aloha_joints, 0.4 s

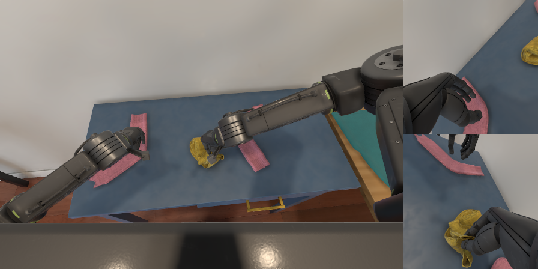R joints 86 27 -124 118 44 -50 70, 377 -34 200, -20 -15 -97, 73 64 -25, 0, tips 13 29 105, 18 41 105, 3 42 105, -11 39 102, -23 39 92. L joints 1 48 -33 131 11 -75 52, 398 203 213, 0 1 -100, -100 1 0, 24, tips 13 -21 104, 18 -57 106, 4 -58 105, -10 -58 102, -23 -60 92. Torso joints 797. Base. Head 0 60. Camera 120 1 777, 50 0 -87, 0 -100 0
[0.026, 0.842, -0.576, 2.292, 0.199, -1.309, 0.902, 0.30, 0.013, -0.021, 0.104, 0.018, -0.057, 0.106, 0.004, -0.058, 0.105, -0.010, -0.058, 0.102, -0.023, -0.060, 0.092, 1.495, 0.479, -2.159, 2.052, 0.767, -0.867, 1.223, 0.00, 0.013, 0.029, 0.105, 0.018, 0.041, 0.105, 0.003, 0.042, 0.105, -0.011, 0.039, 0.102, -0.023, 0.039, 0.092, 0.797, 0.000, 0.000, 0.000, -0.002, 1.049]

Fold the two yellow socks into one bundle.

[0.025, 0.843, -0.576, 2.293, 0.199, -1.308, 0.902, 0.29, 0.013, -0.021, 0.104, 0.018, -0.057, 0.106, 0.004, -0.058, 0.105, -0.010, -0.058, 0.102, -0.023, -0.060, 0.092, 1.542, 0.204, -2.099, 1.593, 1.444, -0.911, 0.747, 0.00, 0.015, 0.053, 0.096, 0.017, 0.030, 0.101, 0.004, 0.037, 0.103, -0.011, 0.039, 0.102, -0.023, 0.040, 0.092, 0.797, 0.000, 0.000, 0.000, -0.003, 1.049]
